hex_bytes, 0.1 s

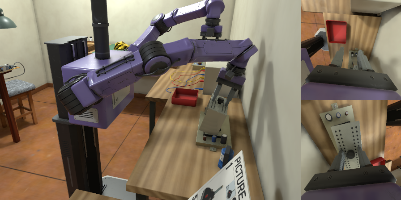R 286 367 832, -24 97 9, -91 -25 33, 42. L 290 230 1109, 0 100 -1, 93 0 -37, 42. Base. Camera 1329, 1 41 91, 100 -1 0

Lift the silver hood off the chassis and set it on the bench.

800800800800800800FB08008008008008008008CD800800800
